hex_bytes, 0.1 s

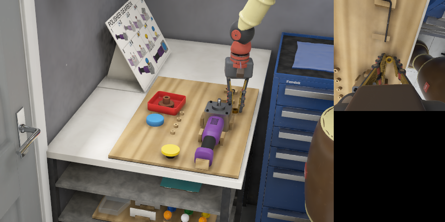R 263 909 1722, 0 100 0, 100 0 -2, 21. Base. Camera 943, 1 48 88, 100 -2 0

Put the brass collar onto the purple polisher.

8007FD7E5800800800FFF800800800
